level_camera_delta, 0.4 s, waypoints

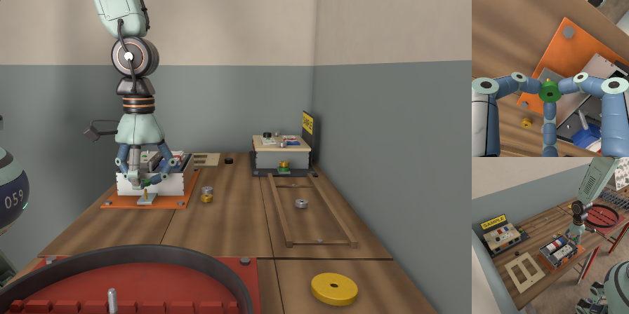R -186 232 686, -1 100 0, 1 0 100, 25, tips 0 -21 131, 17 10 132, -18 10 132. Base. Camera 271, 0 24 97, 100 0 0

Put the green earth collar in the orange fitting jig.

R503504499500500500485t500501500i498498498m502498499 B500500500
